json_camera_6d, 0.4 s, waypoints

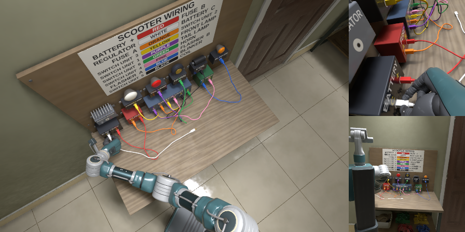R -339 115 1099, -45 -30 84, 89 -26 38, 0, tips 12 38 123, 16 58 126, 7 45 63, -10 43 56, -22 42 51. Base. Camera 1127, 0 -34 -94
{"arm": {"position": [-0.339, 0.115, 1.099], "rotation": [-0.108, -0.916, -0.387, 0.888, -0.264, 0.376], "gripper": 0.000, "thumb": [0.012, 0.038, 0.123], "index": [0.016, 0.058, 0.126], "middle": [0.007, 0.045, 0.063], "ring": [-0.010, 0.043, 0.056], "little": [-0.022, 0.042, 0.051]}, "base": [0.000, 0.000, 0.000]}

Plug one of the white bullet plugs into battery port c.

{"arm": {"position": [-0.338, 0.116, 1.100], "rotation": [-0.109, -0.916, -0.386, 0.888, -0.264, 0.376], "gripper": 0.003, "thumb": [0.013, 0.035, 0.123], "index": [0.016, 0.061, 0.125], "middle": [0.006, 0.045, 0.064], "ring": [-0.010, 0.043, 0.056], "little": [-0.022, 0.042, 0.051]}, "base": [0.000, 0.000, 0.000]}
